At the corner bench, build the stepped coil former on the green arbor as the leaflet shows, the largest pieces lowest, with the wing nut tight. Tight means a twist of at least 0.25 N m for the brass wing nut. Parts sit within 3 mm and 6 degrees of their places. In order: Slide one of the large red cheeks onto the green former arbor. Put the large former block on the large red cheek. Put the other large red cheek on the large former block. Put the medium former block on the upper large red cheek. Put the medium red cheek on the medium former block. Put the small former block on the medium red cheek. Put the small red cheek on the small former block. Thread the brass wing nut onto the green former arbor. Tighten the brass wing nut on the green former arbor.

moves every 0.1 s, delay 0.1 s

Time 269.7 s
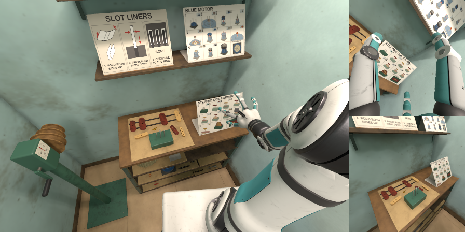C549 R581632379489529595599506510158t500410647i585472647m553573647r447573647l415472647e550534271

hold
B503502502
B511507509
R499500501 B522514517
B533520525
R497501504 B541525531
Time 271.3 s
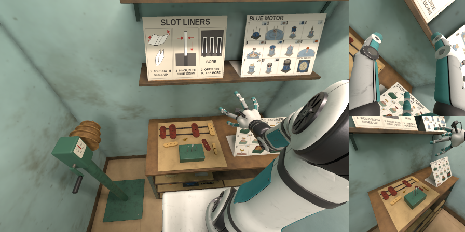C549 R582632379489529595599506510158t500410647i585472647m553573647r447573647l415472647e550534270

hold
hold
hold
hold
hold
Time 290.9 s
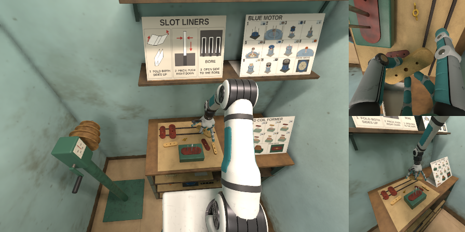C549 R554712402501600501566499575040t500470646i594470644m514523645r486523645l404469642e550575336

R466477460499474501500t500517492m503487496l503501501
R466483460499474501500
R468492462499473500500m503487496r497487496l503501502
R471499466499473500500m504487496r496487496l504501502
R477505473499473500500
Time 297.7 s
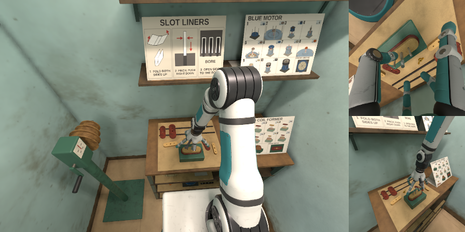C549 R527704379497599515503485599075t500454646i603466637m527537646r474537646l392465633e536554318

R469493546497527502500i510497491l496499496
R467510549497529502500l498500498
R468520548497530502500
R471529543497530502500i506498494
R473535539497530502500i504499496
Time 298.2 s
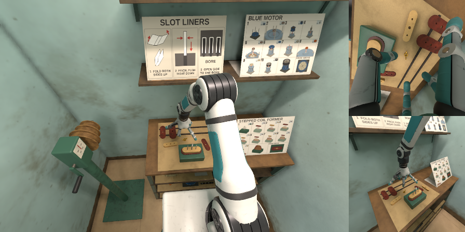C549 R512707401501600510548491587077t500454646i610465632m527538646r473537646l388464630e528565328

R474538538498530502500i504499496
R474539538498530502500
R476537535498529503500
R480533531498529503500
R484526524498530502500
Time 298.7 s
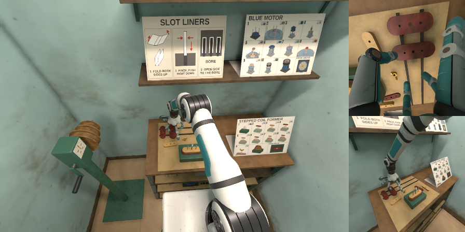C549 R497729423502600502589498545077t500454646i610465632m527538646r473537646l388464630e519603344

R488519518498528502500
R494510510500517502500
hold
R501499499
R501499498500500500500
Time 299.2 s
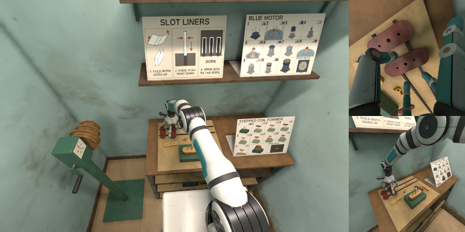C549 R494735428500600500598500519077t500454646i610465632m527538646r473537646l388464629e518615346

hold
hold
R505506505500501500500i503499497m499499500
R509512509500503500500t500502500i502499498m499498500r501498500
R509519508500504501500t500500501i503499497m500499500r500500501
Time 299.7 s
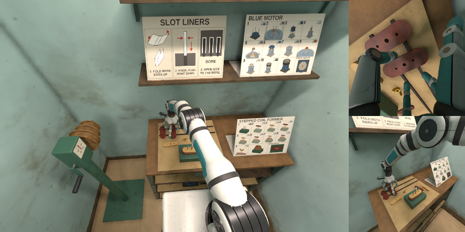C549 R496738430501600499599500517076t500454646i610465632m527537646r473537646l388464629e519621346

R505520505501503501500t500502500i502499498m499499500r501498500
R503519501t500499500i503499496m500500501r500501500
R501513499
R501506499t500499500
R501501499i502499498
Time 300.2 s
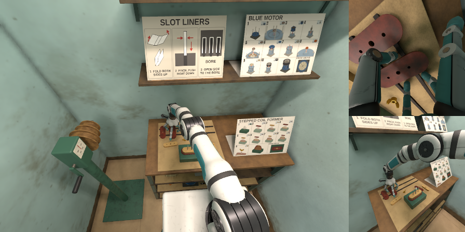C549 R496746431500600500599500514076t500454646i610465632m527537647r474537646l388464629e520632346

hold
Rm500500499
Rt500501500i503499497m498498499r500499500
Rt500504500i503499497m496495499r502496500
Rt500504500m497496500
Rt500504500m498496500r503496500
Rt500504500m498497500r503496500
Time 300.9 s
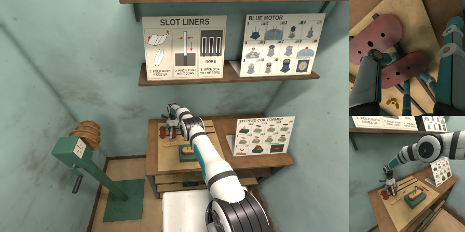C549 R496746431500600500599500515067t500458646i610464632m524533646r475534646l388464629e520632346

Rt500499500m500500501
Rt500499500r503496500
Rr503496500
Rm500500499
Rr503496500
Rt500507498i502499498m495493498r503496498l501500501
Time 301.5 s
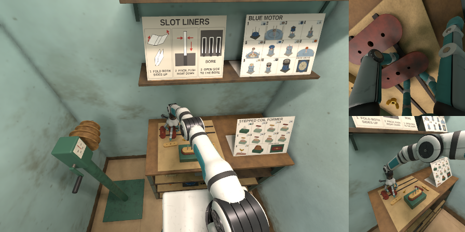C549 R496746431500600500599500515063t500457647i610464632m524533647r479528647l388464629e520632346

Rt500515495i499500501m491488496r506491496l506502505
R501497498t500521492i496501503m489484494r509487493
R502489498t500520493i494502505m491487495r508486494l506502505
R503479496500499500500i494502505m491486494l506502505
R506470490500491500500i494502505m492486494r507485494l506502505
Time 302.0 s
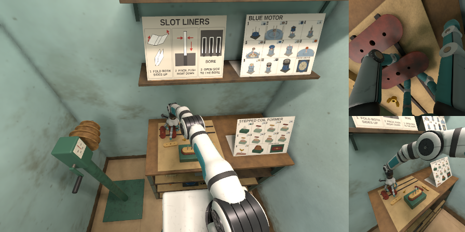C549 R497744431500600500599500515057t500460646i605466636m520530646r482528646l394466635e520629346

R509465482500482500500l506502504
R514464475500478500500m493486495l506502504
R517466469500476500500r507485494l507502504
R519467464499474500500l507502504
R521464460499472500500
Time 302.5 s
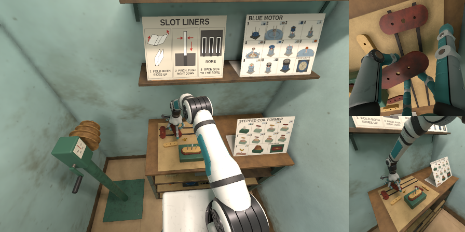C549 R503727419500600501587500548057t500460646i600467640m520530646r481527646l403469641e522600344

R522462459499470500500m494486494r506485494l506502503
R523461458499470499500
R523464457499470499500
R524469455499470500500
R525477454499470500500
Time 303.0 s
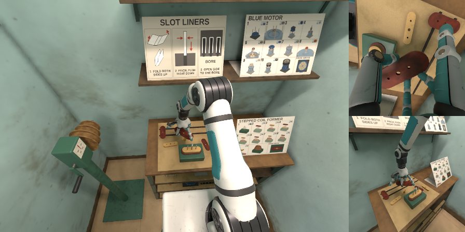C549 R515706395500600501544499590057t500460646i600467640m520529646r482527646l405469642e529566329

R524490456499470500500m493486495r505484494l506502503
R521502462499469499500
R516511471499470499500
R510512482499475500500
R505507491500486500500r504484494
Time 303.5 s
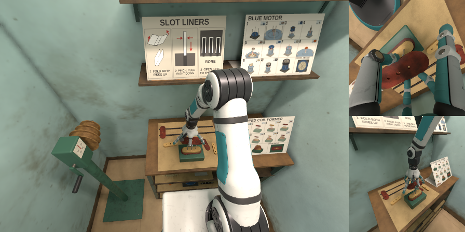C549 R525707378500600500492500600057t500460646i600467640m520529646r482527646l405469642e534559323

hold
hold
hold
R501499499m494485494r503483494
R501500497
R501501495
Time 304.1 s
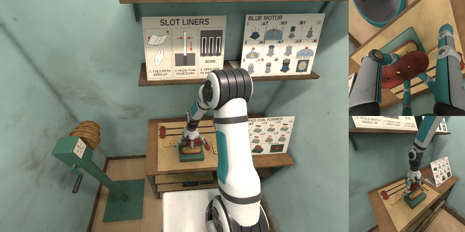C549 R525708377500600500488500599057t500460646i600467640m521529646r481527646l405469642e534559323

R501501494500500499500
R501502495
R501503497
R502504498
R502504499
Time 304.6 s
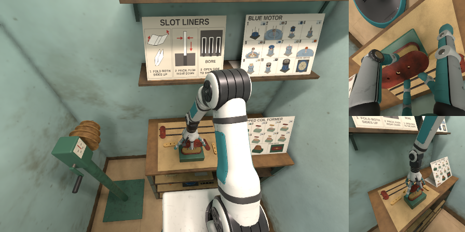C549 R525710375501600500488500599057t500460646i600467640m521529646r481527646l405469642e533559324

R501504499t500520493r502483494
R501504499
R501504499
R501504499
R501504499
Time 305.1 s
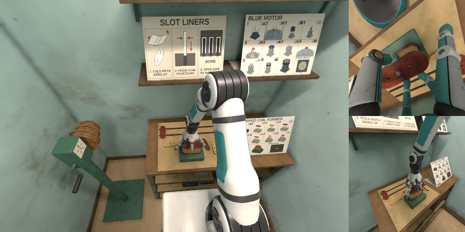C549 R525712375501600500488500599057t500459646i600467640m521529646r481527646l405469642e533561325

R501504499
R501504499
R501504499
R501504499m495486495r502483494
R501504499
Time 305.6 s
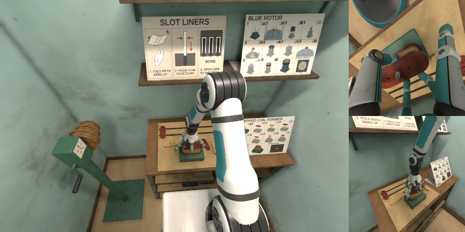C549 R525715375501600500488500599057t500459646i600467640m521529646r481527646l405469642e533563327

R501504499
R501504499
R501503499
hold
hold
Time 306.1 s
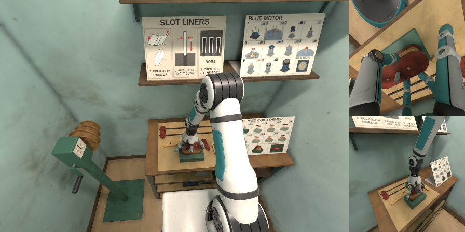C549 R525718375501600500488500599057t500459646i600467640m521529646r481527646l405469642e532564328

R501507499
R501515499
R501520499
R501519499
R501516499m496486495r501482494
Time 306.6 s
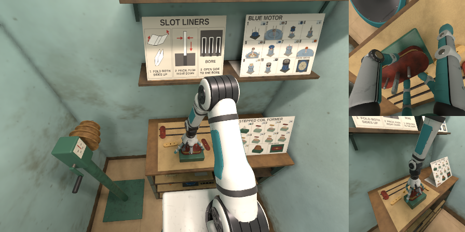C549 R525725375501600500488500599057t500459646i600467640m521529646r481527646l405469642e532570333

R501512499
R501506499
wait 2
Rt500515495m497490497r504489496l504502502
R501500499t500505499m499496499r500495499l501501501
R501499499t500499500m500501500r499500500l501500500
Rr499500500l501500500
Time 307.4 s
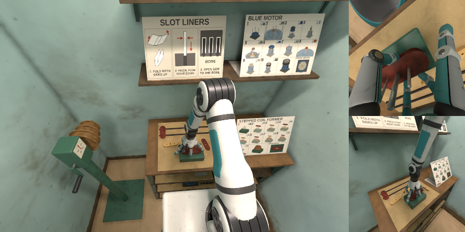C549 R525728375501600500488500599059t500458646i600467640m521529646r481527646l405468642e531573334

R501498499m501501500r499500500l501500500
R501496499t500499500r499500500
R501489499t500498500m502502500r497502500
R501479499t500497500l501501501
R501467499t500498500i501500499r498502500l499500500
R499459500t500500499i506498495m502503500r497505500l491498495
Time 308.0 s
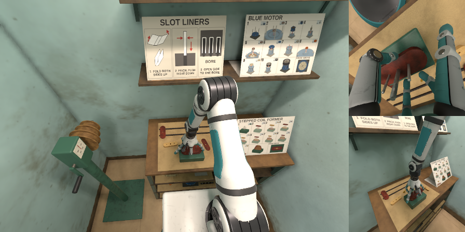C549 R525722375501600500488500599066t500455646i600467640m523532646r478530646l405469642e532566330

R490462505t500501500i507498495r497505500l487496491
R480473512499499500500t500502500i509497493l487496491
R470499518499497500500i508498493m501501501l490497493
R465523521500496500500i506498495l494498495
R465537521500496501500
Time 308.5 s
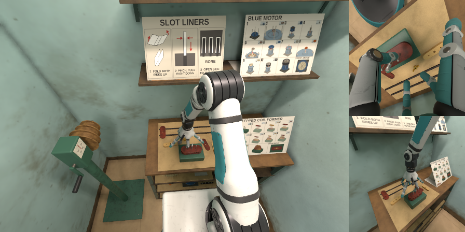C549 R515712381501600500485501599071t500456646i610465632m525535646r475535646l389464631e526566329

R466539520500496501500i503499497
R470536517501496501500
R474531515501496501500
R479524512501496501500
R485518509500496501500
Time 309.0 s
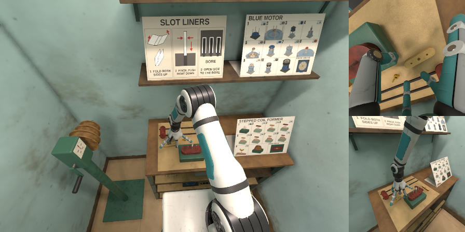C549 R498731391501600499478501598071t500456646i613463629m525535647r475535646l388464630e517585337

R492510504
R498503501l499500499
hold
hold
R500501501501501500500t500501500m499498499r501499500
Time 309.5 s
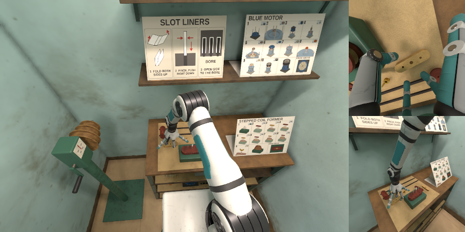C549 R495735393500600499475501597071t500456646i613463629m525535647r475535646l389464631e515588339

R498504503t500504500m497495499r503496500
R497506503500502500500t500508500m495493500r505494500
R497506503500503500500t500510500m494492500r506492500
R497505503t500501500m499499500r501499500
R498506501500502500500t500507498i497501503m496494498r504494498l500500499
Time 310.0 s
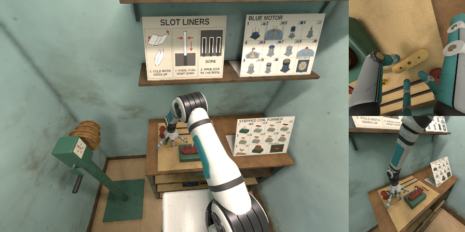C549 R493738395500600500479500598054t500465646i613463629m520528646r480528646l389464631e514592340

R499506501500503500500t500502500i500499500m499498500r501499500l498499498
R500506501t500503501i500500499m498498501r502497501
R501507500501501501500t500500501i501500499m499500500r500500501
R501508499501501501500t500509497i498501502m495493497r505493497l500500499
R501507499t500501500i501500499m500499500r500499500l498500498
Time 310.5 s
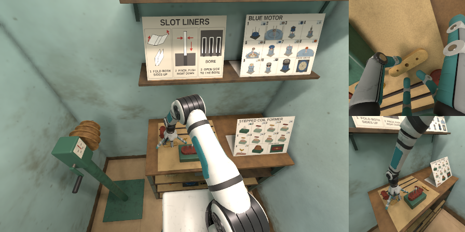C549 R493741395500600500481500598048t500468646i612464630m518525646r481526647l389464631e514595340

R501507499t500504498i498501502m498497499r503496498l499500499
R501507499t500496502i501500499m502503502r498502502
R501507499r499502501
Rl496499496
hold
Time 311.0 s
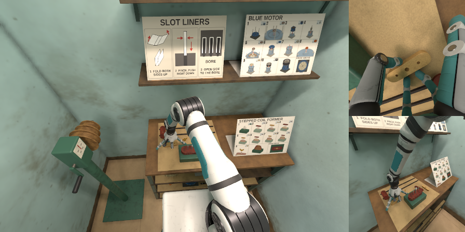C549 R493746395500600500482500598045t500469646i612464630m518524646r482524646l391465632e513599341

R501499499
Rl498499498
Rt500502500m499498500r501499500l497499497
Rt500505500m497496500r503496500
Rt500505500m497496500
Rt500505500m497496500r503496500
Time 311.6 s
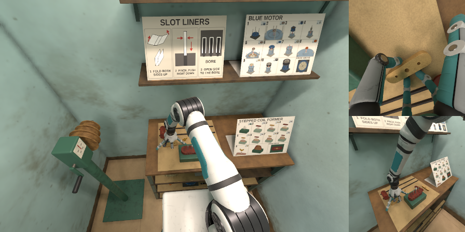C549 R493746395500600500482500598040t500472647i612464629m516522647r484523647l390465632e513599342

Rt500505500m497496500r503496500
Rt500503500m497496500r503496500
Rt500502499m499499499r500499499
Rt500508496i498500502m496495497r503495497l498499498
Rt500514493i494502505m494490494r506491495l501500501
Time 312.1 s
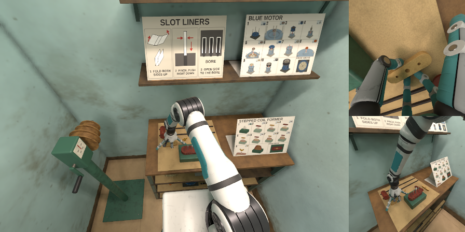C549 R493746395500600500482500598033t500475647i612464630m514520647r486520646l390465632e513599342

Rt500517491m492487492r508488493l504501503
R501497499i494502505l506502505
R501489499i494502505l506502505
R502479499i494502505m494488494r506488494l506502505
R504466498i494502504l504501503
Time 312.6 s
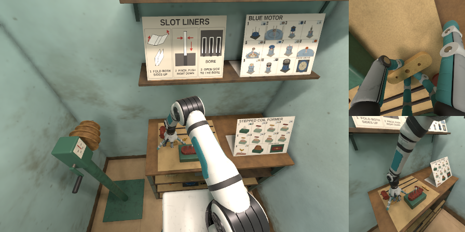C549 R493742395500600500482499598030t500476646i603467637m512519646r488519646l397467638e514595340

R508457496500501500500i494502504m494487494r505488495
R519453490500502500500i494502504l501500501
R531455484499502500500i494502504m495487494
R537458480499503500500
R539460479
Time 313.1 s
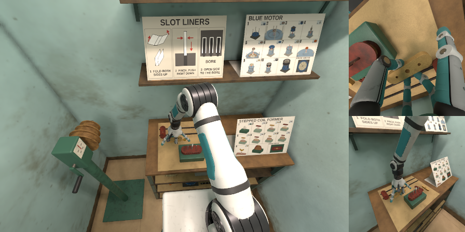C549 R502721391499600500485500599030t500476646i595469643m512519646r488519646l400467640e520578335

R540461479500503499500
R541464478500503499500
R541474478499503500500i500500499r504488494l501500500
R539486479499503500500
R532498483i499500500m496487494r504487494l502501501
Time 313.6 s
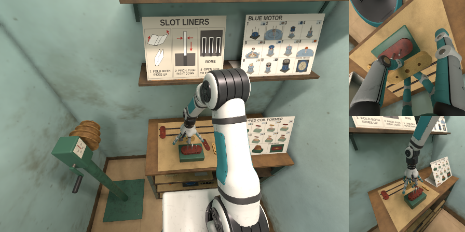C549 R523704380499600501490499600030t500476646i593470644m513519646r488519646l401468640e532559323

R523505487500502499500i496501502l504502503
R513505493m496486494l505502503
hold
R501500499r503487494l501500500
Rl501500500
